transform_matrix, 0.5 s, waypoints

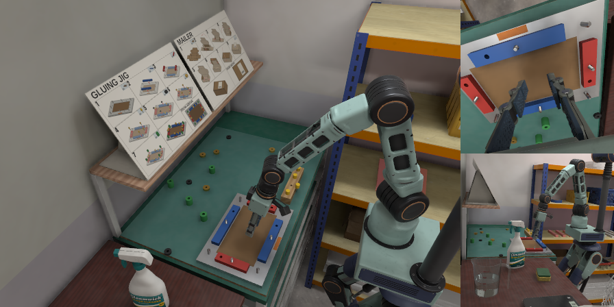R 446 122 103, 21 1 -98, 3 100 1, 42. Base. Camera 186 829 1010, 34 -71 -62, -91 -41 -3
matrix: -0.978 0.027 0.208 0.446 0.029 1.000 0.008 0.122 -0.208 0.014 -0.978 0.103; gripper: 0.042
base: 0.000 0.000 0.000

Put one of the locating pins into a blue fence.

matrix: -0.995 0.046 0.092 0.400 0.046 0.999 -0.004 -0.057 -0.092 0.000 -0.996 0.107
